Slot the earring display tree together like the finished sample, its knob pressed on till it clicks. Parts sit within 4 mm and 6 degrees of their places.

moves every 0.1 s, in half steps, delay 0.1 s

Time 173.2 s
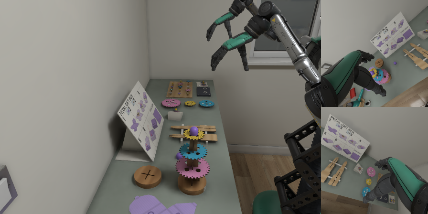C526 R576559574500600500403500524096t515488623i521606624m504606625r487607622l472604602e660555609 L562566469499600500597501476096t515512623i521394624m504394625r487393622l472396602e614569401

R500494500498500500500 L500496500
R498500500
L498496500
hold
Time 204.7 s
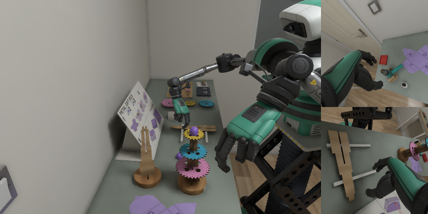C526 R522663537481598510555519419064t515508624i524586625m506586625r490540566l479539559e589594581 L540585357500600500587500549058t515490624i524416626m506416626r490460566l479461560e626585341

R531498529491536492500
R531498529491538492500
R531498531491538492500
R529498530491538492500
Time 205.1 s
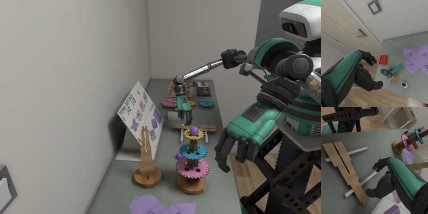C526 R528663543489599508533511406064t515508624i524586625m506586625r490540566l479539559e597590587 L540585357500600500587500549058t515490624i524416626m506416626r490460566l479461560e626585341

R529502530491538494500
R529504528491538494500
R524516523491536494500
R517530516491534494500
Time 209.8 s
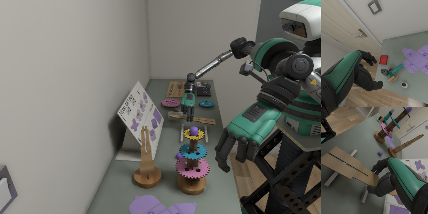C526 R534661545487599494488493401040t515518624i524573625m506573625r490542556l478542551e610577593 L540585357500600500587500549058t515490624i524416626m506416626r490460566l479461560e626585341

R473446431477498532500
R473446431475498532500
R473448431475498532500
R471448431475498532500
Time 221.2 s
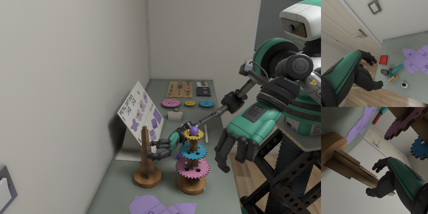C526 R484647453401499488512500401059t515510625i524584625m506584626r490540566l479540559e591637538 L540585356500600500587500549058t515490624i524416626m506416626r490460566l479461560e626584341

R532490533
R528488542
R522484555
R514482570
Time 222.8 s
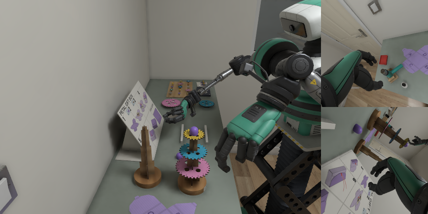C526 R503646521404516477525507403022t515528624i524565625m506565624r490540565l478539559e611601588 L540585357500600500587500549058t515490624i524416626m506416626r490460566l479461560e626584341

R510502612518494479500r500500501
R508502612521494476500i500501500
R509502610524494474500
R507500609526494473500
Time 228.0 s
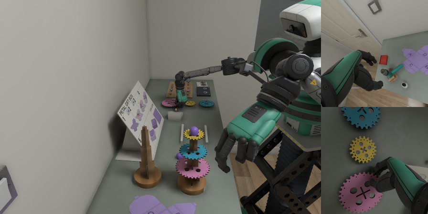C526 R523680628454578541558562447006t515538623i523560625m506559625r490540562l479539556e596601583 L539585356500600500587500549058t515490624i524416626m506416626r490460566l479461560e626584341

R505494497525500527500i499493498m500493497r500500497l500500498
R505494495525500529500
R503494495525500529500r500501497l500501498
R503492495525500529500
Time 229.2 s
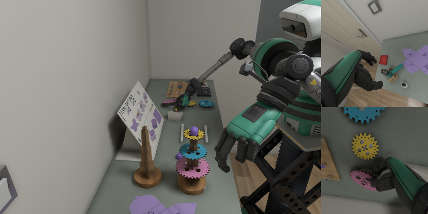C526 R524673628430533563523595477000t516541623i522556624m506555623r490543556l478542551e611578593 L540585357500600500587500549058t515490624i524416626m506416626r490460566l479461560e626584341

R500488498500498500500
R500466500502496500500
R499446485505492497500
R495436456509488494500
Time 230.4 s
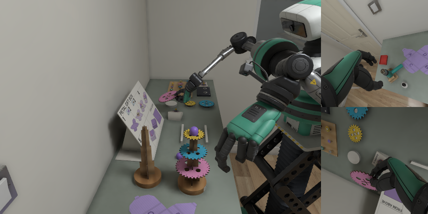C526 R519648592422528557537593505000t516540623i523555624m506555623r490543556l478542551e610570592 L540585357500600500587500549058t515490624i524416626m506416626r490460566l479461560e626584341

R483456401513486495500
R483454403509484496500
R481454402507480495500
R481454402503478495500
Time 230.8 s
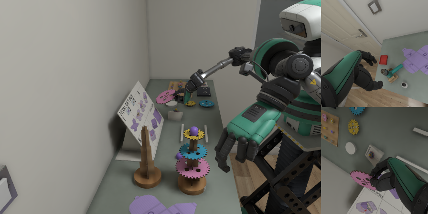C526 R516639572418527550540590516000t516540623i523555624m506555623r490543556l478542551e609589591 L540585357500600500587500549058t515490624i524416626m506416626r490460566l479461560e626585341

R481454402501476496500
R481454402496474497500
R478452406492470498500
R478452408488468500500
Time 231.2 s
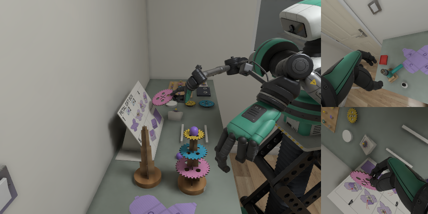C526 R512630552411530535539589523000t516540623i523555624m506555623r490543556l478542551e602601585 L540585357500600500587500549058t515490624i524416626m506416626r490460566l479461560e626584341

R477452410486466499500
R477452410484464499500
R477454410484464499500
R476454407486464499500
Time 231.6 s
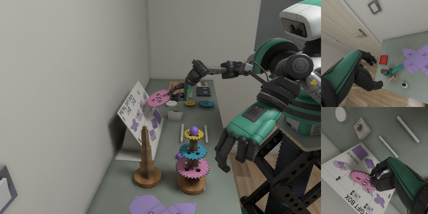C526 R507620533406533510535591522000t516540623i523555624m506555623r490543556l478542551e595605580 L540585357500600500587500549058t515490624i524416626m506416626r490460566l479461560e626584341

R474458405488466498500
R472460405491466496500
R473462403493468495500t499512496i499495498m499496499
R473464401495468495500
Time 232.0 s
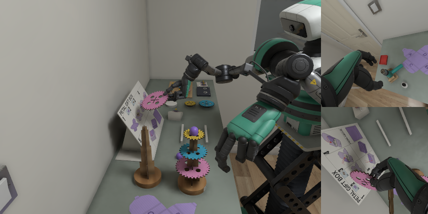C526 R502612513408536485532592523000t516540623i523555624m506555623r490543556l478542551e585608571 L540585357500600500587500549058t515490624i524416626m506416626r490460566l479461560e626584341

R473466399497470495500e436486442
R471470400499470494500e438472445
R471472400503472495500
R471474398505474495500
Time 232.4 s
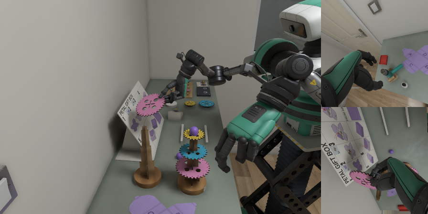C526 R497606492414539466530591529000t515540623i523555624m505555624r490543556l478542551e572606559 L540585357500600500587500549058t515490624i524416626m506416626r490460566l479461560e625585341

R472478396505474493500
R470480396505472493500
R472490405507472493500
R476508418507472495500
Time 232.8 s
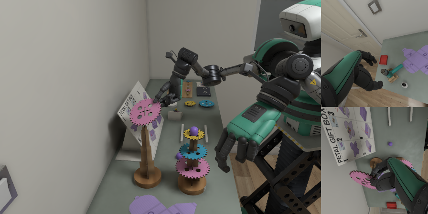C526 R491602470424545453528588538000t515540623i523555624m505555624r490543556l478542551e561600543 L540585356500600500587500549058t515490624i524416626m506416626r490460566l479461560e625585341

R483524443505476497500
R491532474500486498500
R499528496500494498500
R501516504
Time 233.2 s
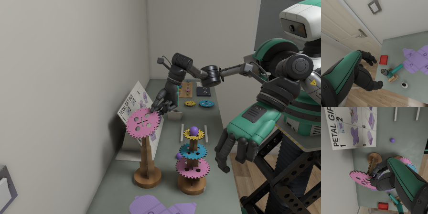C526 R489607460432548445525586544000t515540623i523555624m505555624r490543556l478542551e558598534 L540585356500600500587500549058t515490624i524416626m506416626r490460566l479461560e626585341

hold
hold
hold
R502506502488502500500
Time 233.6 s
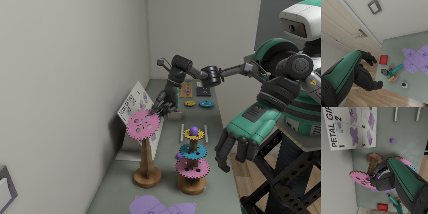C526 R489608460432549445525586545000t515540623i523555624m505555624r490543556l478542551e558599535 L540585356500600500587500549058t515490624i524416626m506416626r490460566l479461560e626585341

R502514502480504498500
R503516505484504499500
R502510502
R502504500
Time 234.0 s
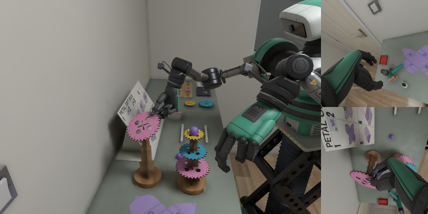C526 R489610461432544442527589536000t515540623i523555624m505555624r490543556l478542551e560602537 L540585357500600500587500549058t515490624i524416626m506416626r490460566l479461560e626585341

R500502498
hold
hold
hold
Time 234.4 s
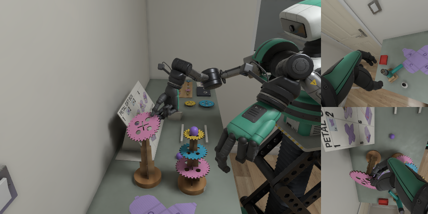C526 R489611460431544442527589536000t515540623i523555624m505555624r490543556l478542551e560603538 L540585356500600500587500549058t515490624i524416626m506416626r490460566l479461560e626585341

R502500502500500498500
R502500502501500496500
R503500505
R505498507
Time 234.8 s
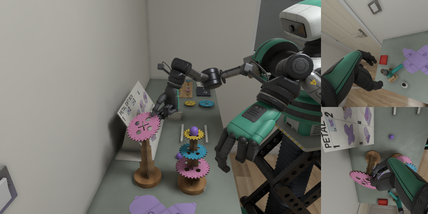C526 R489611461432545442528589536000t515540623i523555624m505555624r490543556l478542551e560602537 L540585357500600500587500549058t515490624i524416626m506416626r490460566l479461560e626585341

R507500507
hold
R504500503
R499498504
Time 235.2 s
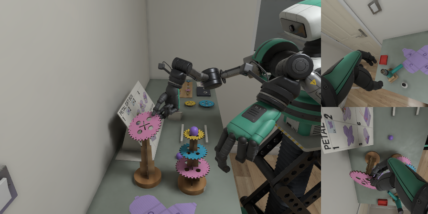C526 R490611462432545442528589536000t515540623i523555624m505555624r490543556l478542551e561603538 L540585357500600500587500549058t515490624i524416626m506416626r490460566l479461560e626585341

R500500502
hold
R502502498
R502502500
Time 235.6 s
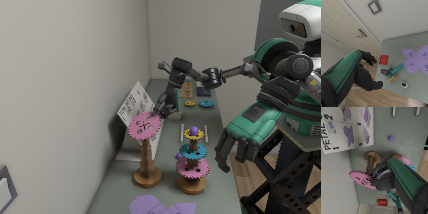C526 R490611462432545442528589536000t515540623i523555624m505555624r490543556l478542551e561603539 L540585357500600500587500549058t515490624i524416626m506416626r490460566l479461560e626585341

hold
hold
hold
R502510502488500508500
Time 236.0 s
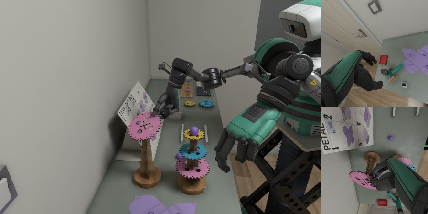C526 R490611462432545442528589536000t515540623i523555624m505555624r490543556l478542551e561603539 L540585357500600500587500549058t515490624i524416626m506416626r490460566l479461560e626585341

R503518505478500516500
R505526507473500521500e544552544
R505522507473500523500
R503524505473498521500
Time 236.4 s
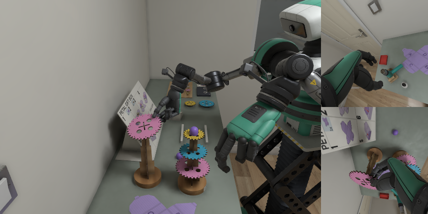C526 R491614463428529437518595524000t515541623i523555624m505555624r490543556l478542551e566609544 L540585357500600500587500549058t515490624i524416626m506416626r490460566l479461560e626585341

R502522502474496519500
R502522500478500518500
R504522499480506516500
R504520499485504513500
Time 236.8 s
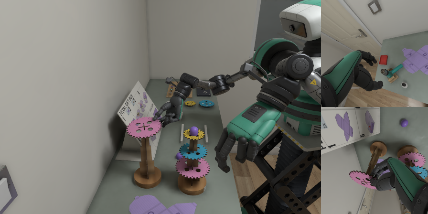C526 R491618463426509433505600507000t515540623i523555624m505555624r490543556l478542551e574617551 L540585357500600500587500549058t515490624i524416626m506416626r490460566l479461560e626584341

R502518502490498508500
R499516506493496505500
R497516504495496503500
R500512498498500502500
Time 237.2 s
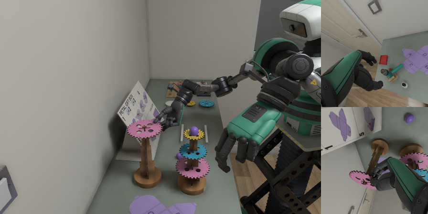C526 R491622463426500433500600500000t515540623i523555624m505555624r490543556l478542551e579620554 L540585356500600500587500549058t515490624i524416626m506416626r490460566l479461560e626584341

R503508496500506502500
R503506496500504502500
R500506500500500500500
R500504502500498500500
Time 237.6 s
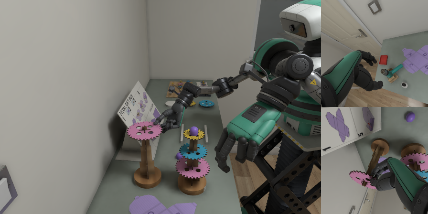C526 R491623463425499434499600499000t515540623i523555624m505555624r490543556l478542551e580622554 L540585356500600500587500549058t515490624i524416626m506416626r490460566l479461560e626584341

R500500502
hold
hold
hold
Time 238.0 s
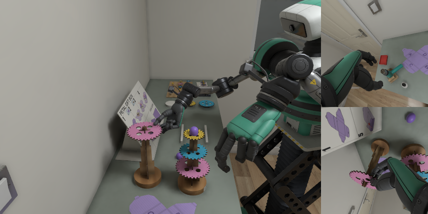C526 R491624463425499434499600499000t515540623i523555624m505555624r490543556l478542551e580621554 L540585357500600500587500549058t515490624i524416626m506416626r490460566l479461560e626584341

R500508500498498500500
R500520502
R500542502498498500500
R500556500
R502570500
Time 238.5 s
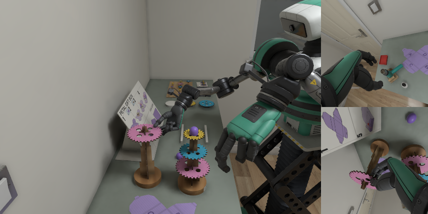C526 R491627463426498433499600498000t515540623i523555624m505555624r490543556l478542551e582622554 L540585357500600500587500549058t515490624i524416626m506416626r490460566l479461560e626584341

R502570500
R502558500
R500536500
R500516500
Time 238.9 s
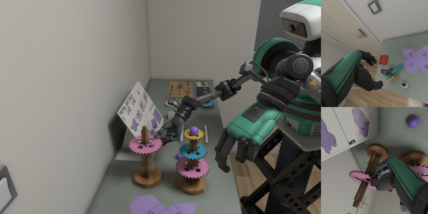C526 R491641463426498433499600498000t515540623i523555624m505555624r490543556l478542551e585626554 L540585357500600500587500549058t515490624i524416626m506416626r490460566l479461560e626584341

hold
hold
hold
R500506500
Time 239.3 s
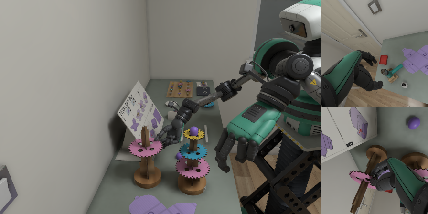C526 R491643463426498433499600498000t515540623i523555624m505555624r490543556l478542551e586626553 L540585357500600500587500549058t515490624i524416626m506416626r490460566l479461560e626584341

R500518502
R502536500
R502550500
R500562500
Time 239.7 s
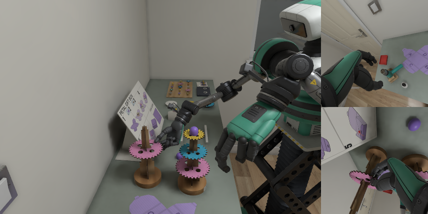C526 R491646463426498433499600498000t515540623i523555624m505555624r490543556l478542551e587627553 L540585357500600500587500549058t515490624i524416626m506416626r490460566l479461560e626584341

R500562500
R500550500
R502532500
R502520500
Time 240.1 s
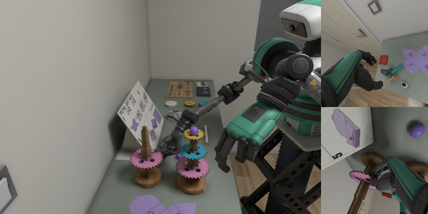C526 R491658463426498433499600498000t515540623i523555624m505555624r490543556l478542551e589630551 L540585357500600500587500549058t515490624i524416626m506416626r490460566l479461560e626584341

R502514500
hold
R500502500
hold
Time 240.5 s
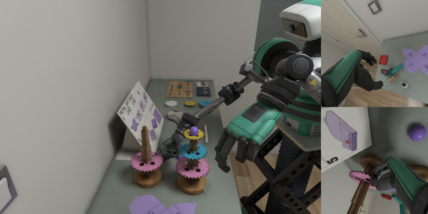C526 R491661463426498433499600498000t515540623i523555624m505555624r490543556l478542551e589631551 L540585357500600500587500549058t515490624i524416626m506416626r490460566l479461560e626584341

hold
Rt500506498i500498499m500497499
Rt500501500i500499500m500499500
Rt500499500i500501500m500501500
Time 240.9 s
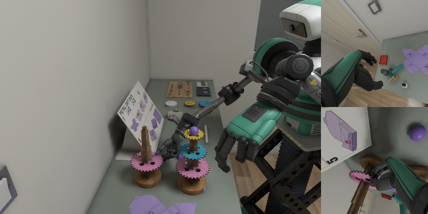C526 R491661463426498433499600498000t515540623i523555624m505555624r490543556l478542551e589631551 L540585357500600500587500549058t515490624i524416626m506416626r490460566l479461560e626584341

Rt500499500i500502500m500502500
Rt500498500i500503500m500503500
Rt500498500i500503500m500503500
Rt500493500i500505500m500505500r500498504l501498502
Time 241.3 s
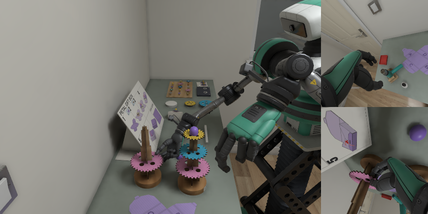C526 R491661463426498433499600498004t515538624i523557624m506557624r490543556l478542551e589631551 L540585357500600500587500549058t515490624i524416626m506416626r490460566l479461560e626584341

Rt500493500i500505501m500505501r500499503l500499503
Rr500498507l501498506
Ri500503501m501503501l500499503
Rt500498500r500500504l501498504
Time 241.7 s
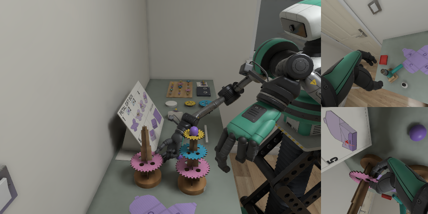C526 R491661463426498433499600498016t515531624i523563625m506563625r490542560l478541554e589631551 L540585357500600500587500549058t515490624i524416626m506416626r490460566l479461560e626584341

Rr500500502l501499503
Rr500500502
Rl500500502
Rr500500502
R502500502r500499501
R516500513
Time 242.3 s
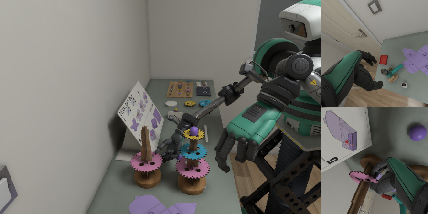C526 R491661463426498433499600498020t514530624i523564625m507564625r490541565l479539559e589631551 L540585357500600500587500549058t515490624i524416626m506416626r490460566l479461560e626584341

R533498531500502498500t501498501i500502500m500502500
R552494555502508492500
R563488572503516486500
R567482583504524480500
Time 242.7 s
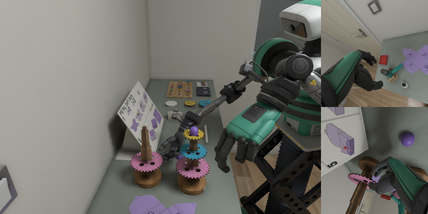C526 R496661469425500434501600499023t515528625i523565625m507565625r490540566l479539559e594630556 L539585356500600500587500549058t515490624i524416626m506416626r490460566l479461560e626584341

R562476586504530478500
R556474587504534478500e542472555
R552476586504534480500
R552476588502534478500
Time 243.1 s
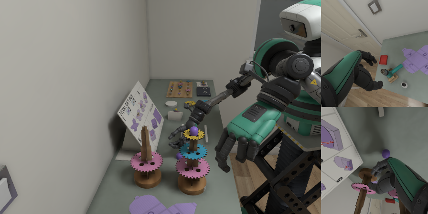C526 R509658487415513450515599500024t515527625i523566625m507566625r490540566l479539559e604626568 L540585357500600500587500549058t515490624i524416626m506416626r490460566l479461560e626584341

R552476588502532478500
R551476590503530476500
R549478593505528475500
R546480597504526472500
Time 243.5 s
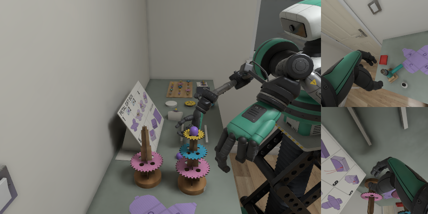C526 R519654505409528469530595497024t515527625i523566625m507566625r490540566l479539559e611617579 L540585357500600500587500549058t515490624i524416626m506416626r490460566l479461560e626585341

R545484599504524470500
R542488596502520468500e518388551
R537490589502514468500e527426530
R533494588503510466500e541484510
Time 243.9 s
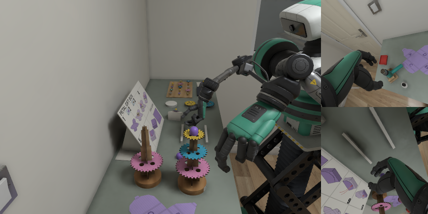C526 R528651525413546484548588494024t515528625i523566625m507566625r490540566l479539559e615598590 L540585357500600500587500549058t515490624i524416626m506416626r490460566l479461560e626585341

R534498595501506464500e549516500
R533500600500504461500
R532504602500500461500
R534506603501500465500
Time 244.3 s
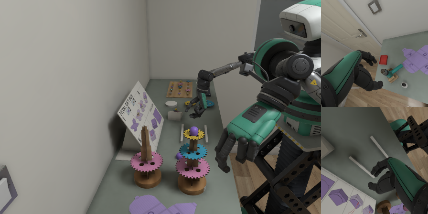C526 R535651543426566488567574492024t515528625i523566625m507566625r490540566l479539559e624597591 L540585356500600500587500549058t515490624i524416626m506416626r490460566l479461560e626585341

R540510604502500472500
R547510603503500476500
R549512600504498480500
R552512598503498486500
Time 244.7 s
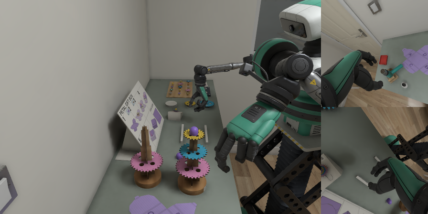C526 R543653563441580487581559493024t515528625i523566625m507566625r490540566l479539559e630600590 L539585357500600500587500549058t515490624i524416626m506416626r490460566l479461560e626585341

R556514599504500491500
R560514598505500495500
R560514596
R563514594504498501500
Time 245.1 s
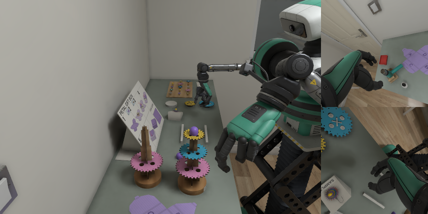C526 R554656582447584488585553496024t515528625i523566625m507566625r490540566l479539559e640603587 L540585357500600500587500549058t515490624i524416626m506416626r490460566l479461560e626585341

R563514592506498501500
R565514593507498504500
R565514593507500505500
R567514591505500507500
